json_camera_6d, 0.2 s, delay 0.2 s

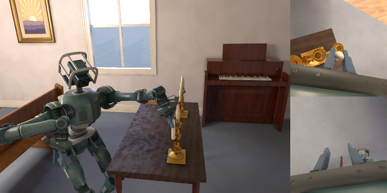R -436 336 1158, -13 99 8, -87 -15 46, 47. L 165 164 1311, 41 91 -1, -65 28 -71, 19. Base. Camera 930, -3 -94 -34
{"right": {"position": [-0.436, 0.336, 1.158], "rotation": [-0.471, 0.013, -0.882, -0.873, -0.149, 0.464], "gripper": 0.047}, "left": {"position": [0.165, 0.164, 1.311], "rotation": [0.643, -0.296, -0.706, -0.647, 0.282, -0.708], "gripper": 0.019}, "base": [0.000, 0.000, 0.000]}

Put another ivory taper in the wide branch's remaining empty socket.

{"right": {"position": [-0.437, 0.336, 1.158], "rotation": [-0.471, 0.013, -0.882, -0.873, -0.149, 0.464], "gripper": 0.047}, "left": {"position": [0.174, 0.173, 1.300], "rotation": [0.644, -0.296, -0.706, -0.647, 0.281, -0.709], "gripper": 0.000}, "base": [0.000, 0.000, 0.000]}
